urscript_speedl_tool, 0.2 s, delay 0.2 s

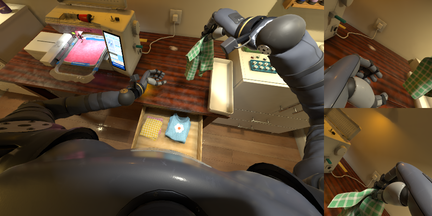R 163 265 411, -21 85 48, -34 -52 78, 0, tips 14 44 125, 21 54 126, 1 50 126, -13 47 122, -28 49 110. L 6 460 384, 91 34 22, 23 0 -97, 32, tips 14 -24 124, 21 -71 125, 4 -70 125, -13 -71 121, -27 -72 110. Base. Camera 802, 0 91 42, 100 0 0

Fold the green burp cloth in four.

speedl(in_tool([0.000, 0.000, 0.000, 0.00, 0.00, 0.00]), a=5) # right
rq_move(255) # right
set_thumb([0.000, 0.000, 0.000]) # right
set_index([0.000, 0.000, 0.000]) # right
set_middle([0.000, 0.000, 0.000]) # right
set_ring([0.000, 0.000, 0.000]) # right
set_little([0.000, 0.000, 0.000]) # right
speedl(in_tool([0.000, 0.000, 0.000, 0.00, 0.00, 0.00]), a=5) # left
rq_move(171) # left
set_thumb([0.000, 0.000, 0.000]) # left
set_index([0.000, 0.000, 0.000]) # left
set_middle([0.000, 0.000, 0.000]) # left
set_ring([0.000, 0.000, 0.000]) # left
set_little([0.000, 0.000, 0.000]) # left
set_base([0.000, 0.000, 0.00])
